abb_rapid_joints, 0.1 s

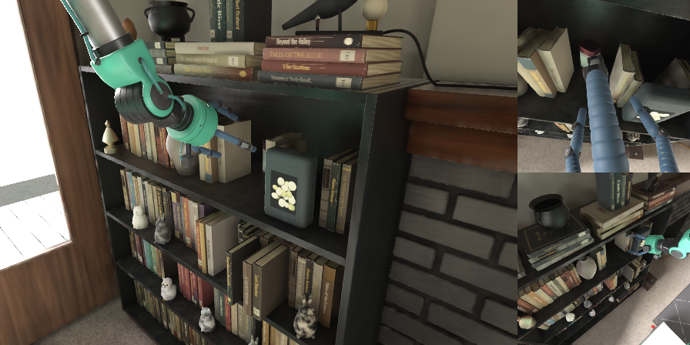R joints 19 1 44 110 -35 -42 -34, 746 -127 490, 88 10 -46, 42 -61 67, 110. Torso joints 241. Camera 162 -711 715, 71 61 -36, 65 -76 1
MoveAbsJ [19.1,0.9,44.5,110.5,-35.2,-42.0,-33.8], vmax, fine, tool0;
g_MoveTo 109.9;
Set_torso [241.1];

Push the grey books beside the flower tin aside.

MoveAbsJ [19.9,1.0,41.5,108.7,-37.2,-33.3,-35.6], vmax, fine, tool0;
